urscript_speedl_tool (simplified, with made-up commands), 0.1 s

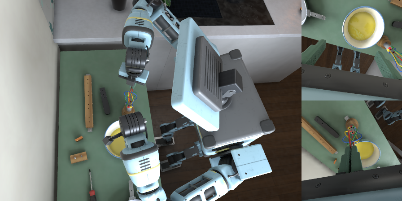R 36 827 434, 0 100 0, 96 0 -29, 2. L 31 846 198, 0 100 0, -23 0 97, 110. Base. Camera 1987, 13 91 40, 99 -14 0

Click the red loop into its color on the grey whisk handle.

right: speedl(in_tool([0.001, 0.004, 0.070, 0.00, 0.00, 0.00]), a=5)
right: rq_move(255)
left: speedl(in_tool([0.000, 0.000, 0.000, 0.00, 0.00, 0.00]), a=5)
left: rq_move(0)
set_base([0.000, 0.000, 0.00])
